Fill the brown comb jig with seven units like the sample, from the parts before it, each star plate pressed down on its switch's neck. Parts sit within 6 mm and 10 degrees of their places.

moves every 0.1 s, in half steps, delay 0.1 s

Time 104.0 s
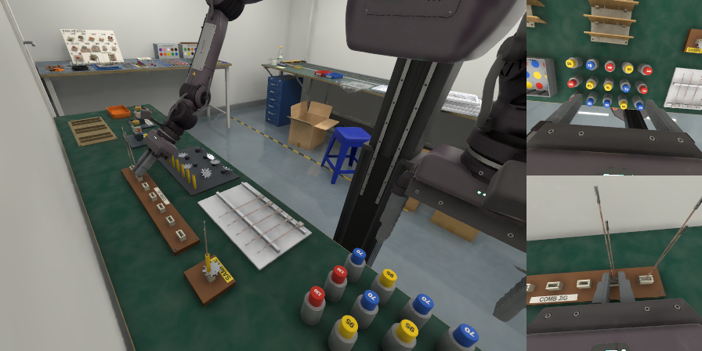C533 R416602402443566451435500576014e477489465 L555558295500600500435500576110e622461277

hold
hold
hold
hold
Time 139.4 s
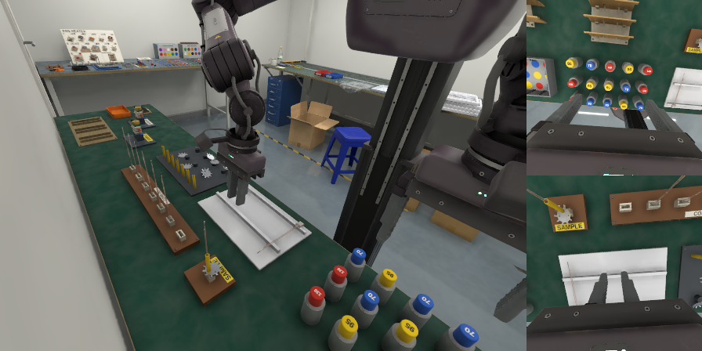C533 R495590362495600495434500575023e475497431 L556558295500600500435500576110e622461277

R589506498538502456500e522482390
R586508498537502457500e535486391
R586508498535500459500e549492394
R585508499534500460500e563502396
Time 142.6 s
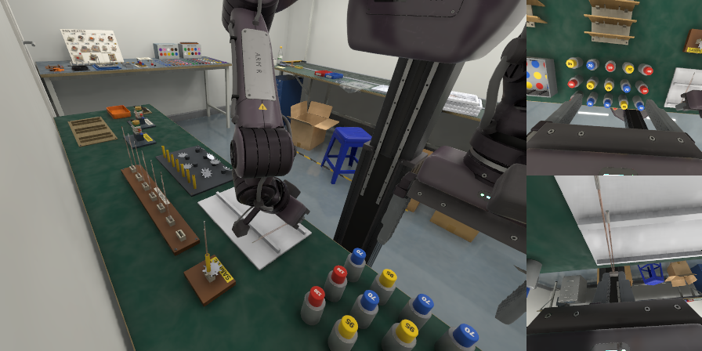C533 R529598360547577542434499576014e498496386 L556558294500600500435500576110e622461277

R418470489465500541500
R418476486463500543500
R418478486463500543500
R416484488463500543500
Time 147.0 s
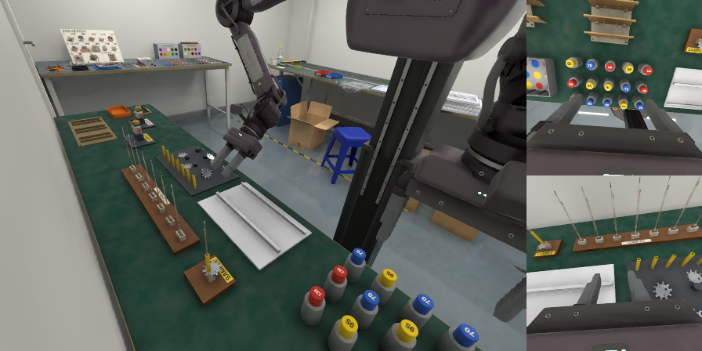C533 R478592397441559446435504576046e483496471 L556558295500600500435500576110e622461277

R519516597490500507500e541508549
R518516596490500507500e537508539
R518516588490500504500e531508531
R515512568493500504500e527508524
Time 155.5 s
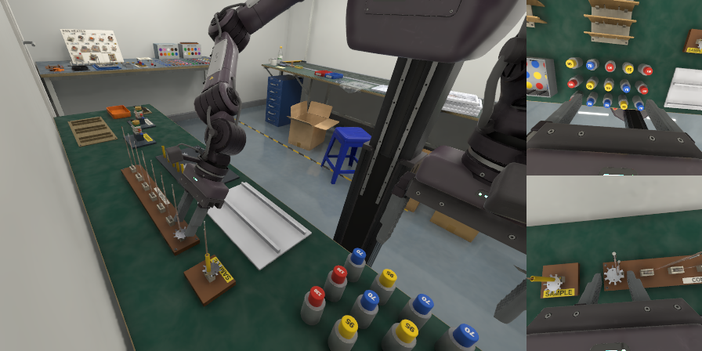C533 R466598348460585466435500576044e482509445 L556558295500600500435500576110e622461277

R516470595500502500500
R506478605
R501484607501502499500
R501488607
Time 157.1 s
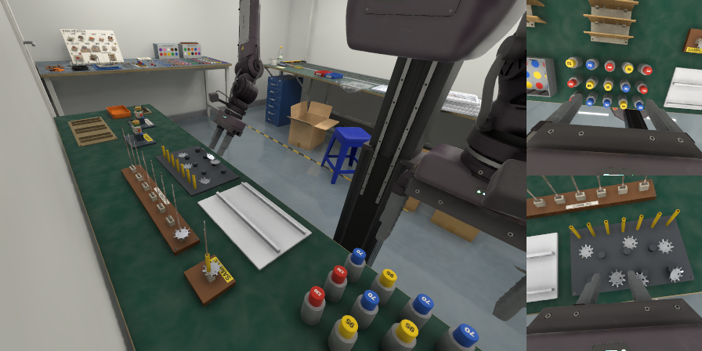C533 R469596432458585468440500580047e494471494 L555558295500600500435500576110e621461277

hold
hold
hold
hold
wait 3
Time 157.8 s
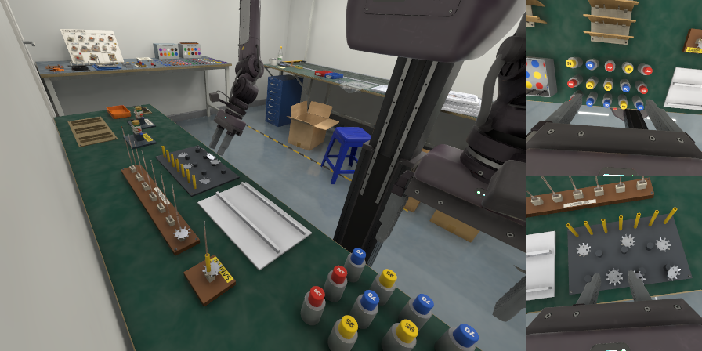C533 R469596432458585468440500580047e494471494 L555558295500600500435500576110e621461277

R500508497
R499518496
R497530494
R496538493
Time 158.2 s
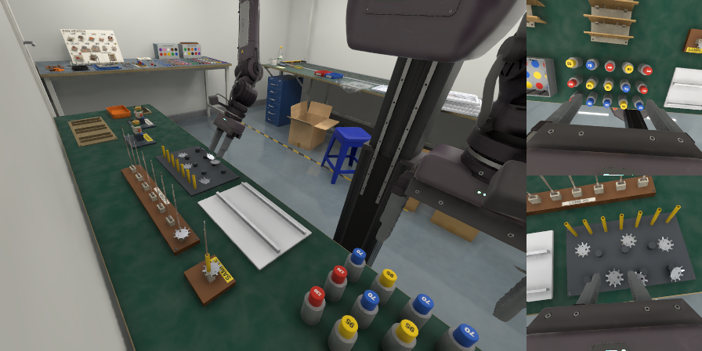C533 R469599432458585468440500580047e493473493 L555558295500600500435500576110e622461277

R497534497
R500522500
R503510500
hold
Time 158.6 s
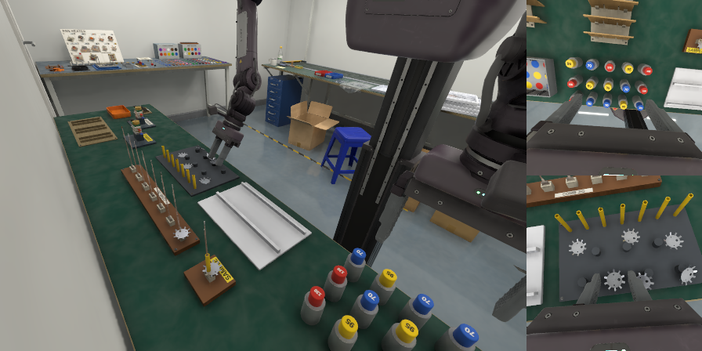C533 R468605431458585468440500580047e492479491 L555558295500600500435500576110e622461277

hold
R501498501500500500475
hold
hold
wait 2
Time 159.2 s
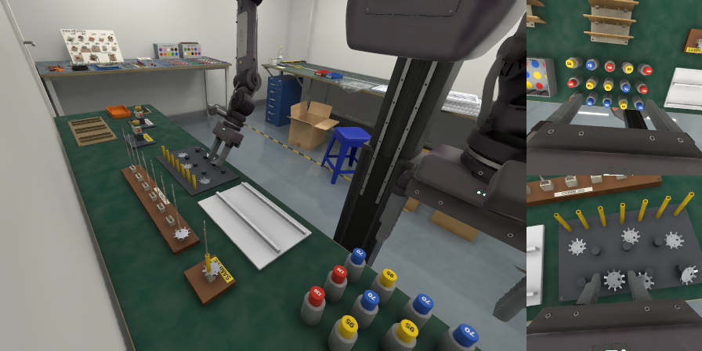C533 R468606431458585468440500580043e492480491 L555558295500600500435500576110e622461277

hold
R503496500
R503484500
R501468496
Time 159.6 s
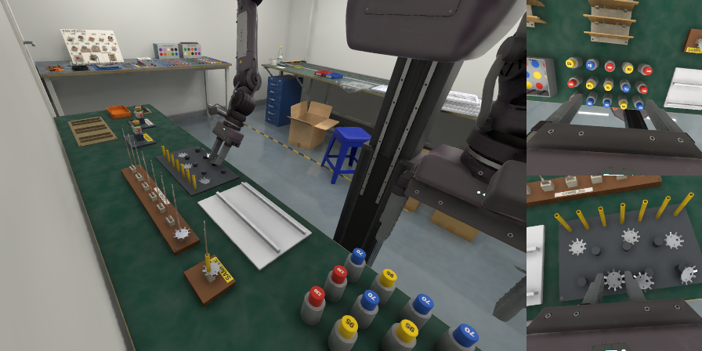C533 R468605431458585468440500580035e492479491 L555558295500600500435500576110e622461277

R498452473
R497444446
R494444426500498500500
R492446417
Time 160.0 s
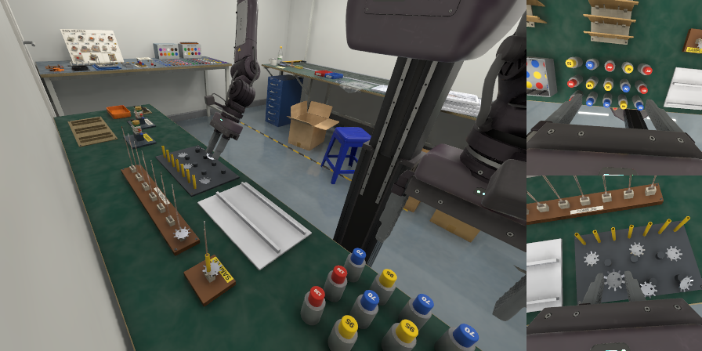C533 R467594423458585468440500580035e493474492 L555558295500600500435500576110e621461277

R492448414500498500500
R492450414
R492452414500498500500
R492454414
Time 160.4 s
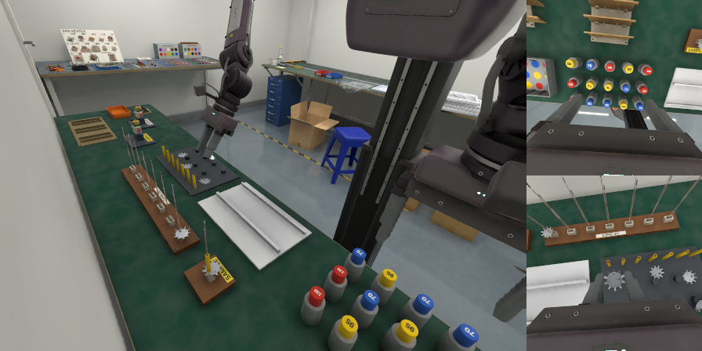C533 R465583403458585467438500579035e490476490 L555558295500600500435500576110e621461277

R491456412500498500500e469534452
R491458410500496500500e464536439
R491462410
R492466411501498499500
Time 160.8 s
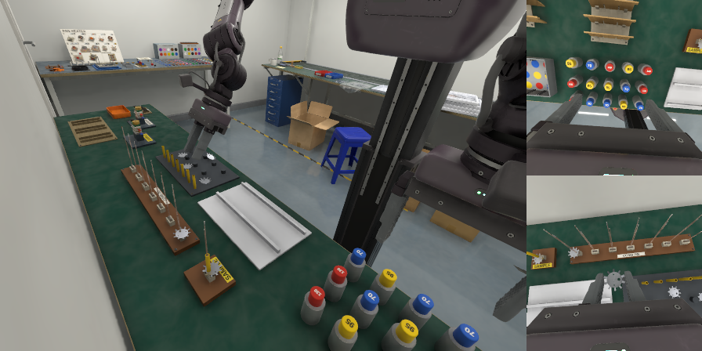C533 R463574383459585466437500577035e484483481 L555558295500600500435500576110e622461277

R494466412
R494468418501498501500
R495476439
R497484463500498500500
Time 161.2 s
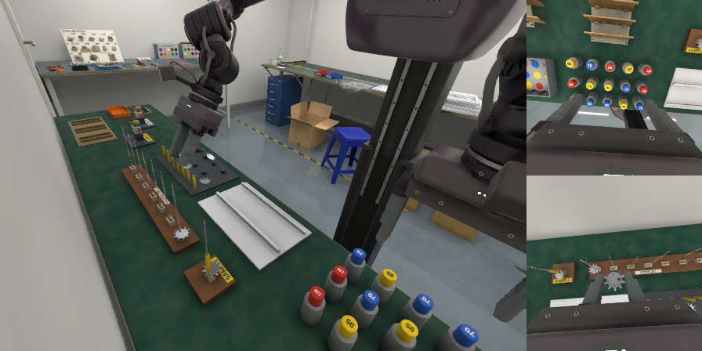C533 R461567366460585466436500577035e478491464 L555558295500600500435500576110e622461277

R501490484
R501496499
hold
hold
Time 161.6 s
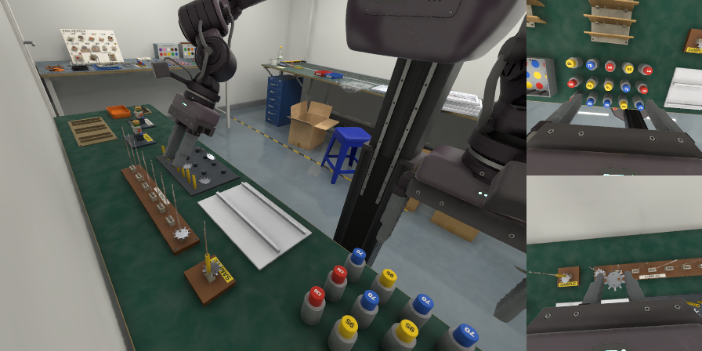C533 R460565361460585466435500576035e476492459 L556558295500600500435500576110e622461277

hold
hold
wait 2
R501500504
hold
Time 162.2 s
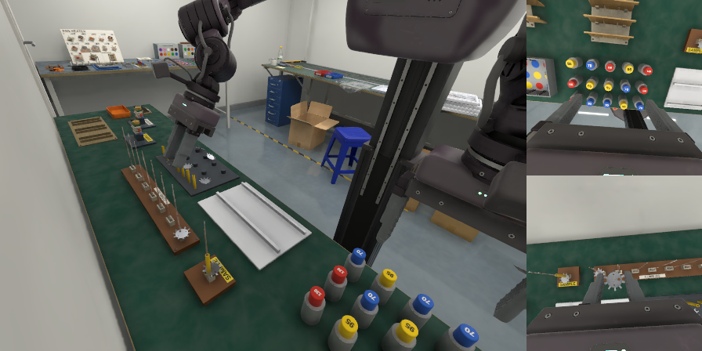C533 R460565361460585466435500576035e476492460 L556558295500600500435500576110e622461277

hold
hold
R489498489
R477498478
R474500478
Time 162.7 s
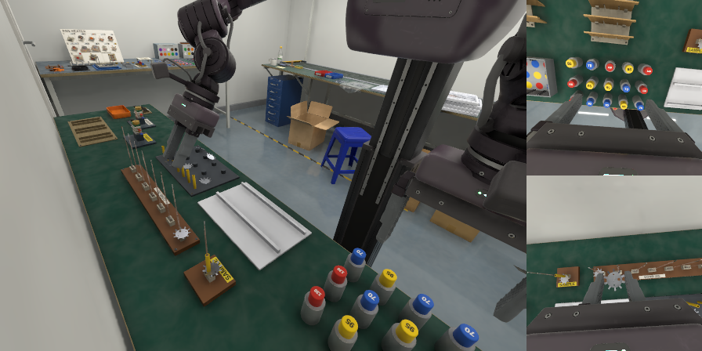C533 R459566360460585466435500576035e476492459 L556558295500600500435500576110e622461277

R480504483
R490508493499500501500
R500514500
R501520504
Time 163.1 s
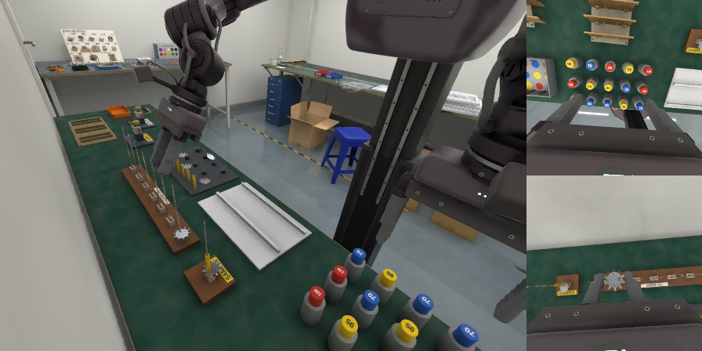C533 R455567356460585466435500576035e476493455 L555558295500600500435500576110e622461277

R500520503
R500522503
R499522504
R499524504
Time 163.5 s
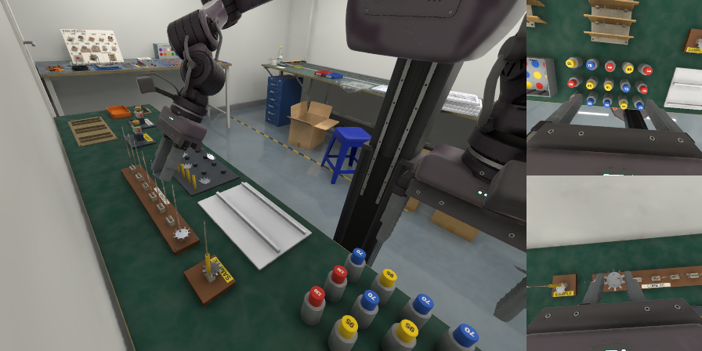C533 R454572356460585466435500576035e476495456 L556558295500600500435500576110e622461277

R500530503
R504542501
R504552501
R503562500
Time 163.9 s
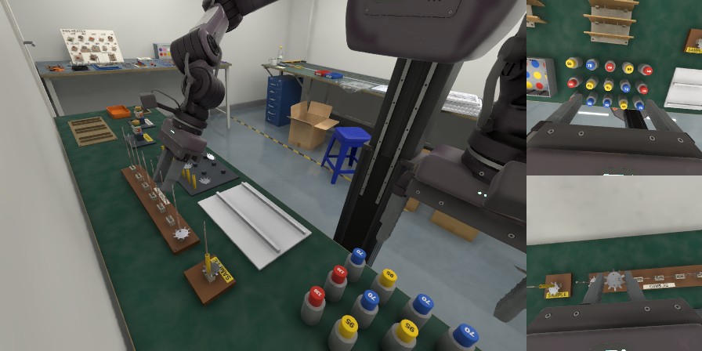C533 R454579356460585466435500576035e477497455 L556558295500600500435500576110e622461277

R503570500
R501564501
R501554501
R501540501
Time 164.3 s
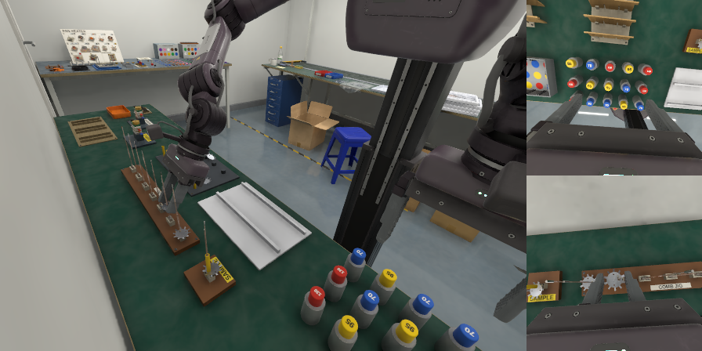C533 R454594356460585466435500576035e479502452 L555558295500600500435500576110e622461277

R501528501
R503518503
R501510501500500500510
R500504503500500500509
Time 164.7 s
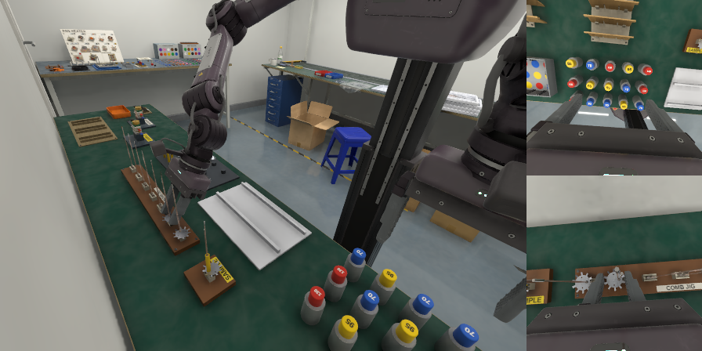C533 R454601356460585466435500576035e480505450 L556558295500600500435500576110e622461277

R501500501
hold
hold
hold
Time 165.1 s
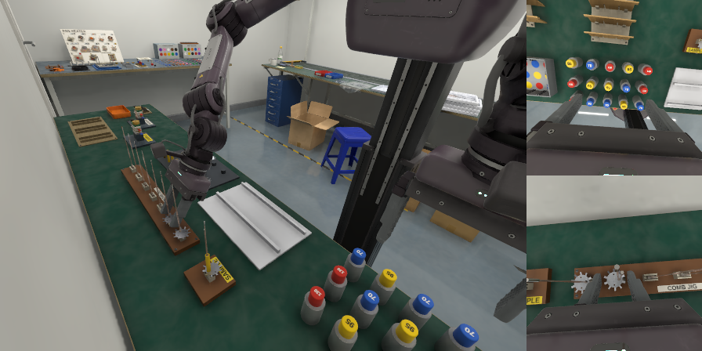C533 R454602356460585466435500576044e480505450 L556558295500600500435500576110e622461277

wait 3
R510488510
R520476523
R522468547500506500500
R516464572500512500500
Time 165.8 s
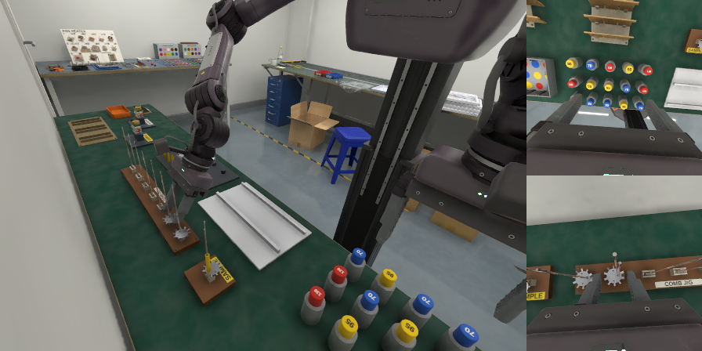C533 R456600358460585466435500576044e480504453 L555558295500600500435500576110e622461277

R502470589500516500500e503462562
R488478600501522499500e505458561
R481482602501524499500
R482486603500522500500
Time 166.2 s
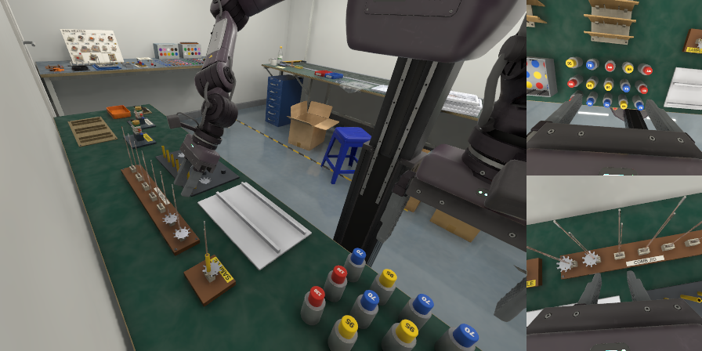C533 R457593377456585471445500584044e481496467 L556558295500600500435500576110e622461277

R482488603500522500500
R485494603500524500500
R484502602500524500500
R482514601500524500500
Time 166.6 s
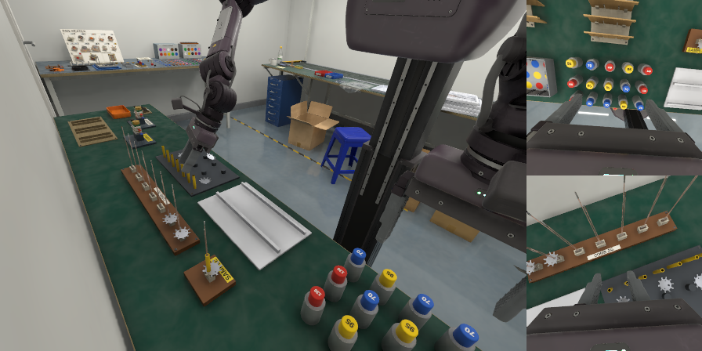C533 R452591400452585479461500592044e485486480 L555558295500600500435500576110e622461277

R484522596500522500500
R485528589501520501500
R489524568500514503500
R495516542499510501500
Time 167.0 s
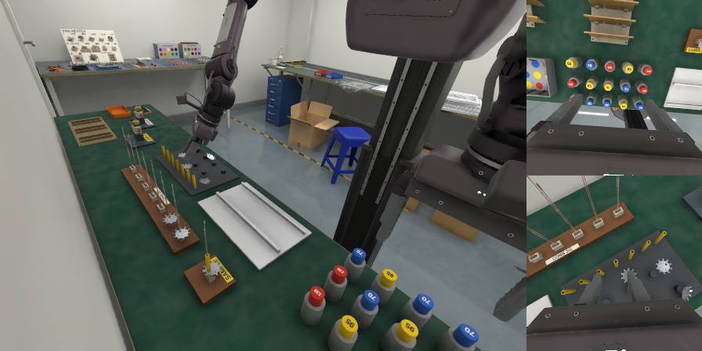C533 R448596421449585488477500597044e488481486 L555558295500600500435500576110e622461277

R499506521
hold
hold
hold
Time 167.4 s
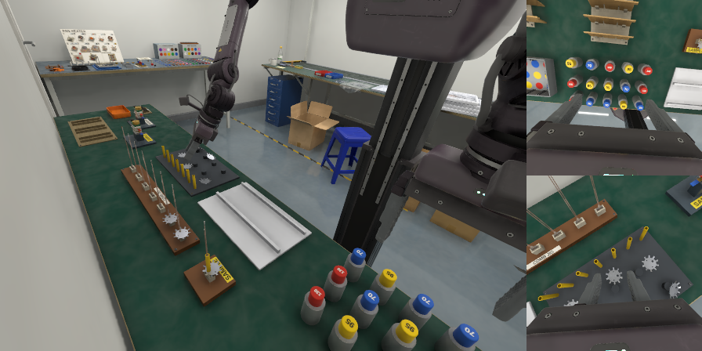C533 R447598427448585490482500598044e489480488 L555558295500600500435500576110e622461277

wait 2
R503498497
hold
R501496499
hold
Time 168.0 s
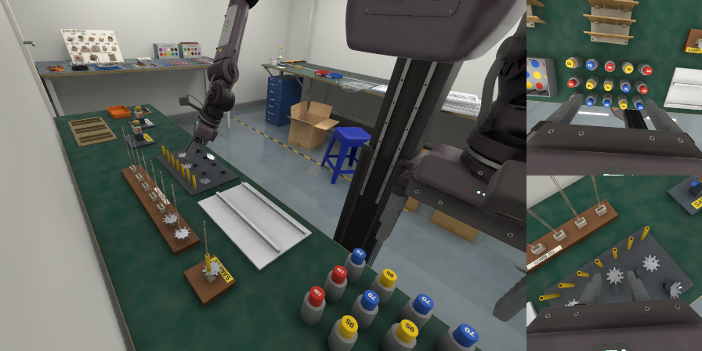C533 R447598427448585490482500598044e489481487 L555558295500600500435500576110e622461277

hold
R500508500
R497518500
R494530500
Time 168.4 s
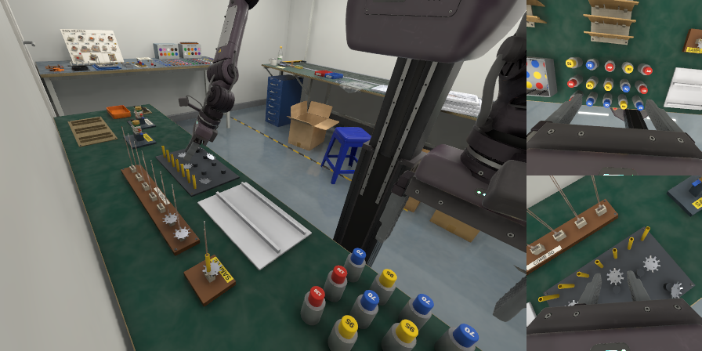C533 R447598427448585490482500598044e489481487 L555558295500600500435500576110e622461277

R493538499501500501500
R497534500
R500522500
hold
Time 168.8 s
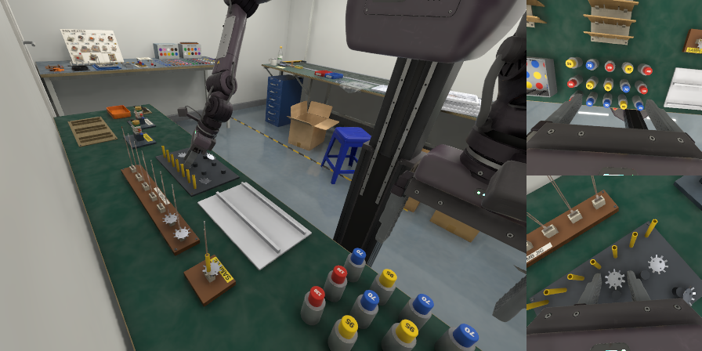C533 R445607426448585490482500598044e488487484 L555558295500600500435500576110e622461277

hold
R503498503500500500478
hold
hold
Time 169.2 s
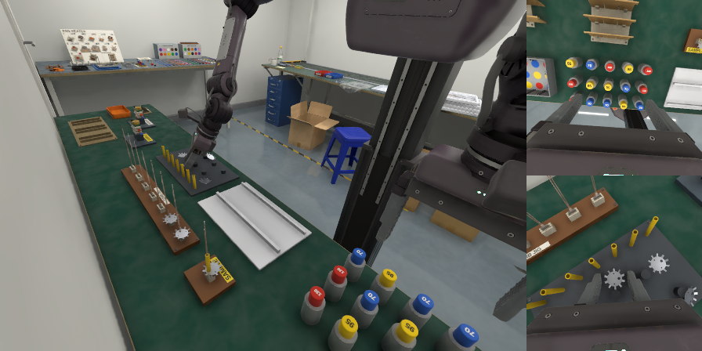C533 R445607426448585490482500598044e488487483 L555558295500600500435500576110e622461277

hold
R501498499
hold
hold
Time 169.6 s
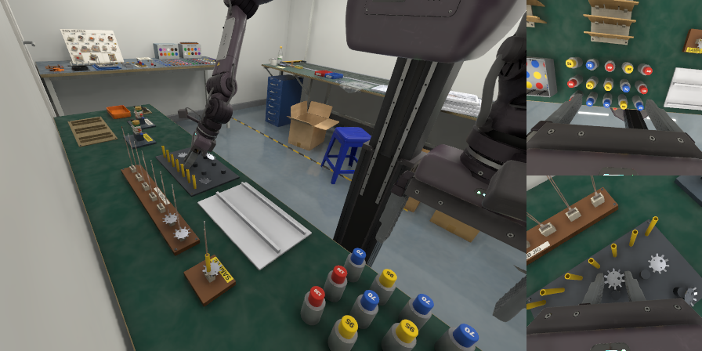C533 R445607426448585490482500598035e488487483 L555558295500600500435500576110e622461277

hold
R503484500
R501464499
R503440489500498500500
R505424475500492500500
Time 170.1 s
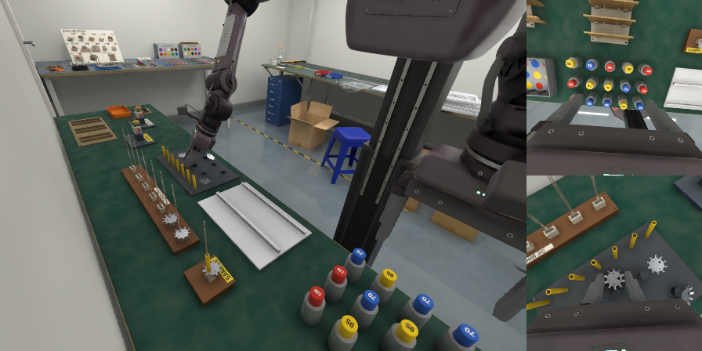C533 R445605426448585490482500598035e488485485 L555558295500600500435500576110e622461277

R508422452501486499500
R509428431501482499500
R509434422500480500500
R508436421500478500500
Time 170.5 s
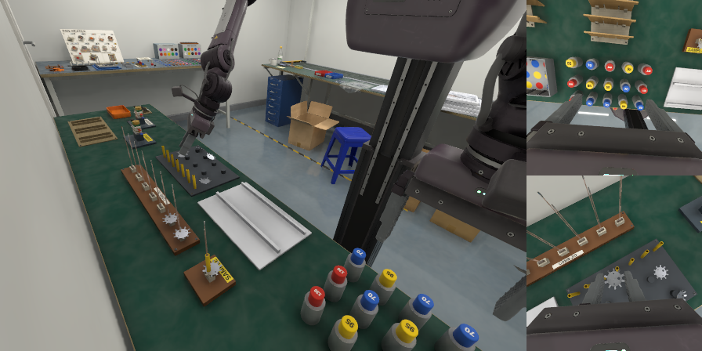C533 R446587416450585486472500596035e488479487 L556558295500600500435500576110e622461277

R509440419501478499500
R512446416499476499500
R514452412499476499500e474514463
R512458411500476500500
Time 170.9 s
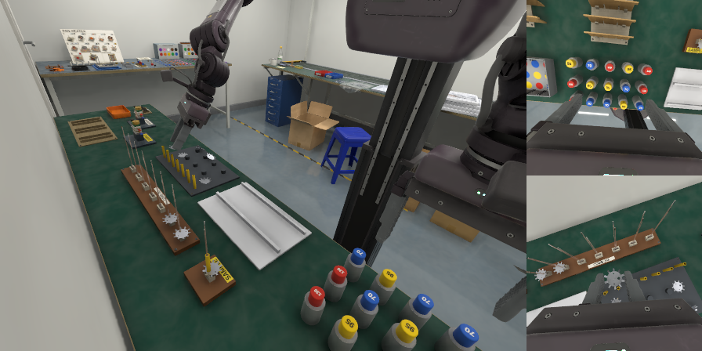C533 R448574397453585477456500590035e486480484 L555558295500600500435500576110e622461277

R511462409499474501500
R512470414499476501500
R509478436499482501500
R505486460500488500500
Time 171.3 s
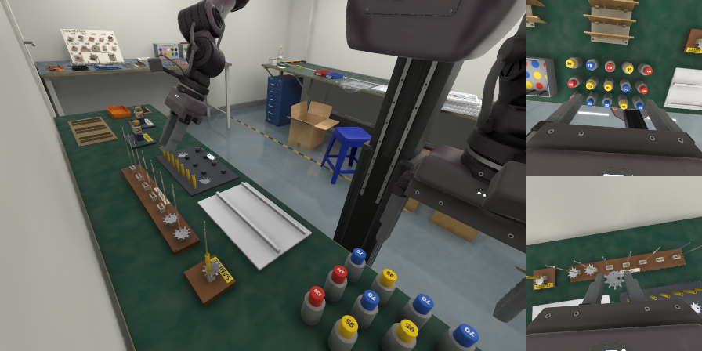C533 R451566378458585468439500580035e480484474 L555558295500600500435500576110e622461277

R504492482500494500500
hold
hold
hold
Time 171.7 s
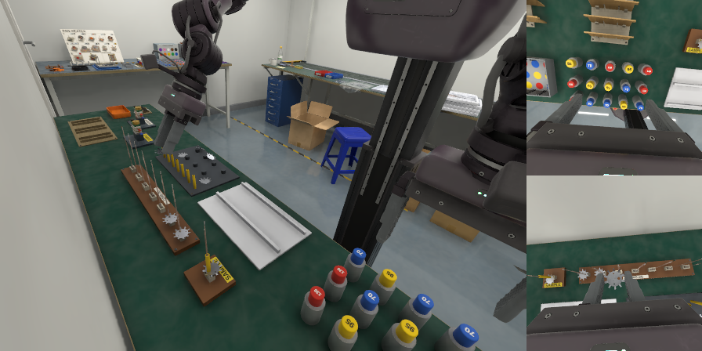C533 R451564372460585466435500576035e479485470 L556558295500600500435500576110e622461277

hold
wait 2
R501500504
hold
hold
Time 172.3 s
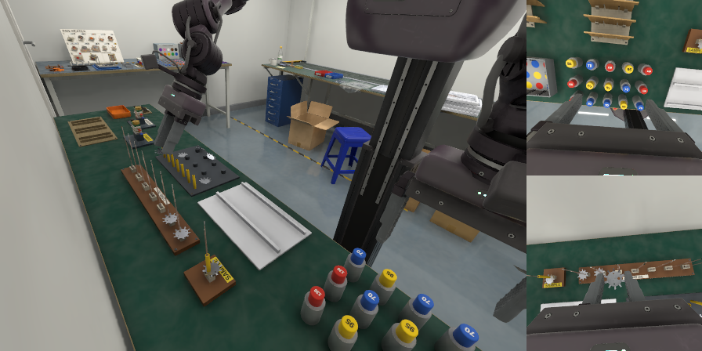C533 R451564372460585466435500576035e479485471 L555558295500600500435500576110e622461277

hold
R489498489
R476498479
R477500478
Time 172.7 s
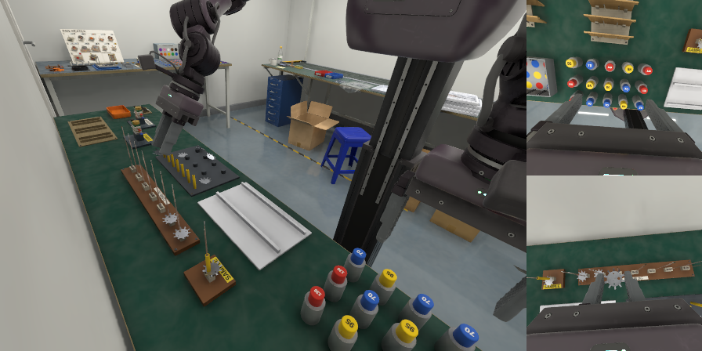C533 R449564371460585466435500576035e478486470 L556558295500600500435500576110e622461277

R482502485
R491508492
R499514499
R503520503
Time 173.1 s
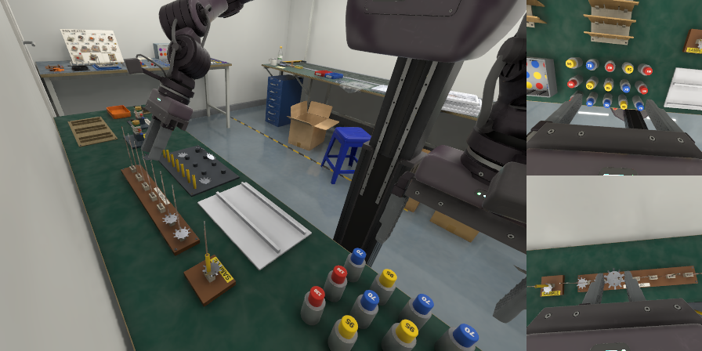C533 R446566367460585466435500576035e477488466 L555558295500600500435500576110e622461277

R503520503
R500522503
R497522506
R499524504
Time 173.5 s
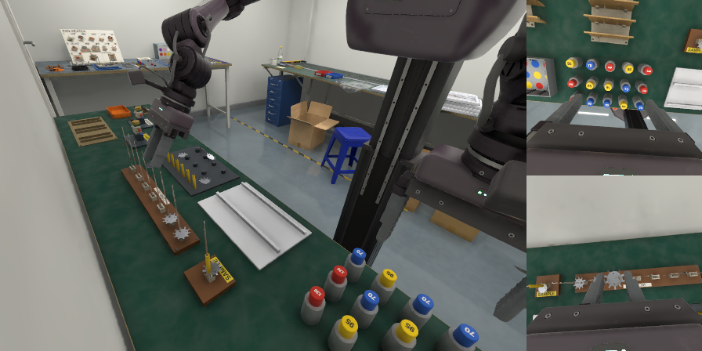C533 R446571368460585466435500576035e478489466 L556558295500600500435500576110e622461277

R500530503
R503540500
R504552499
R504564499
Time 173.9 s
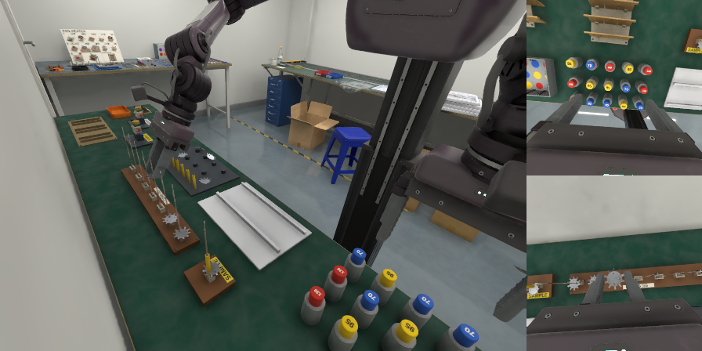C533 R445578368460585466435500576035e478492465 L555558295500600500435500576110e622461277

R501568501
R501564501
R501554501e501522476
R501540501e500514480
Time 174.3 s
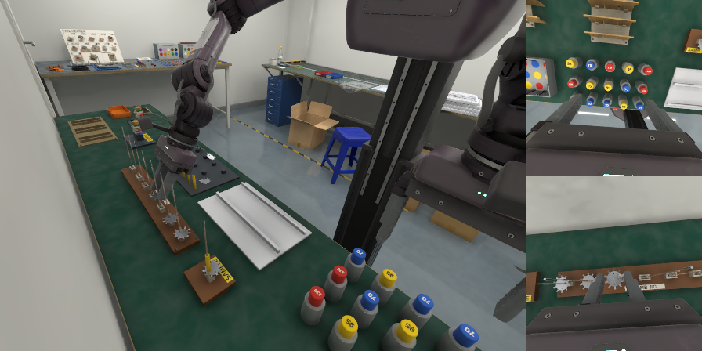C533 R445595368460585466435500576035e479498461 L555558295500600500435500576110e622461277

R501526501
R503518503
R503512500500500500510
R501504501500500500509
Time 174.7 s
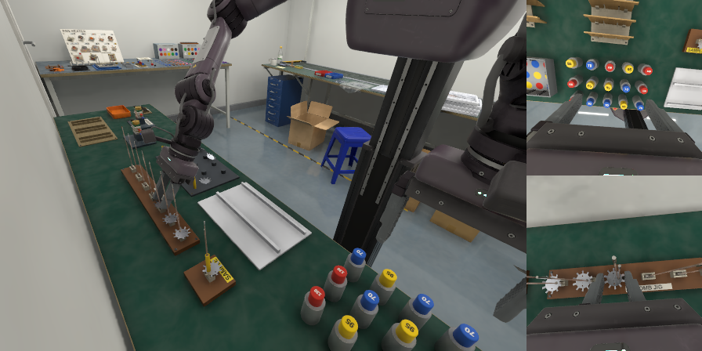C533 R445600368460585466435500576035e480500458 L555558295500600500435500576110e622461277

hold
hold
hold
hold
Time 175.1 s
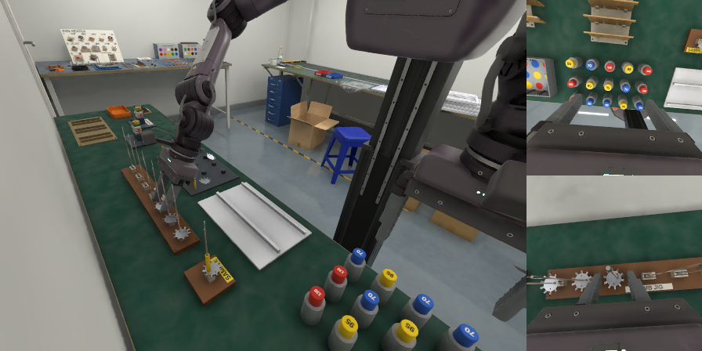C533 R445601368460585466435500576045e480501458 L555558295500600500435500576110e622461277

hold
hold
hold
hold
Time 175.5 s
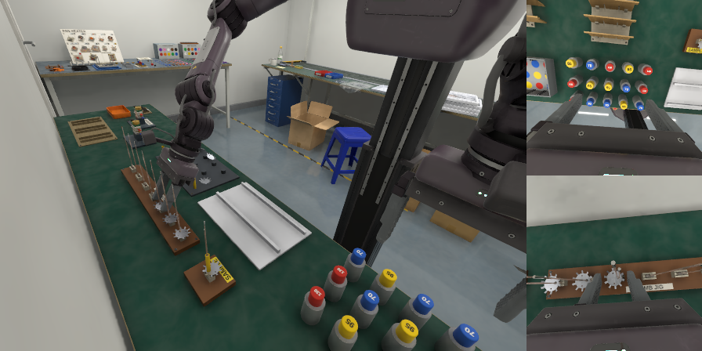C533 R445601368460585466435500576044e480501458 L556558295500600500435500576110e622461277

R511486508
R523474520500502500503
R533468538499516496500
R539464555500532492500
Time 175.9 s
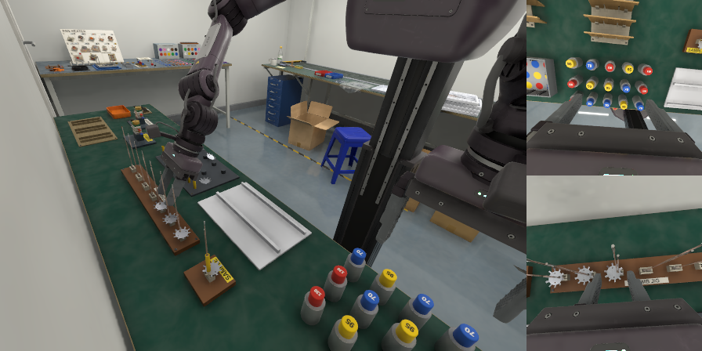C533 R448597371460585467437500578044e480499461 L555558295500600500435500576110e622461277

R536470563501544487500
R527480561500552483500
R524486561501556482500
R524488561501558482500
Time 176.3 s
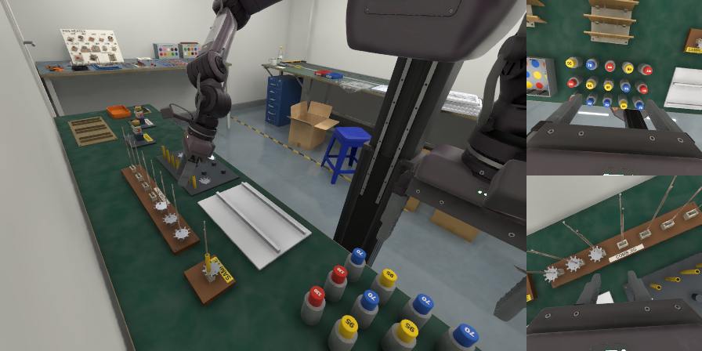C533 R455592383459589479463505593047e481496468 L556558295500600500435500576110e622461277

R526494562501558484500
R527502563503558489500
R526510565504558490500
R527518563504558493500
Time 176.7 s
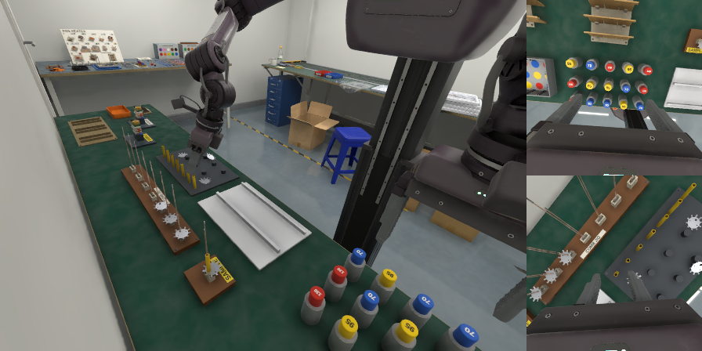C533 R461591398465594499512506599047e483496470 L555558295500600500435500576110e622461277

R524524561504558496500
R523526556504556496500e501516487
R519520544504542496500
R511512528503528497500
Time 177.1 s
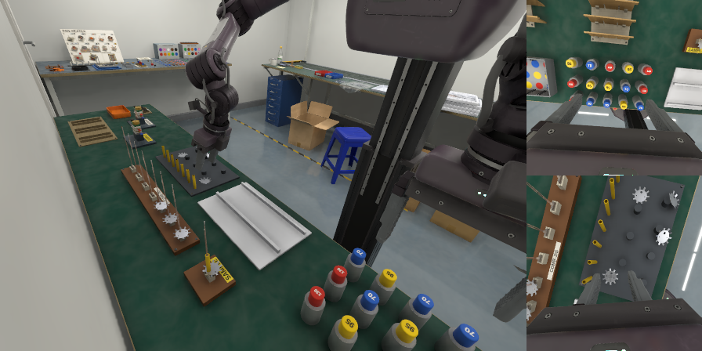C533 R465596411472595515552502585047e484499470 L555558295500600500435500576110e622461277

R509506514501514499500
hold
R501498501
hold
R501498501500498500496
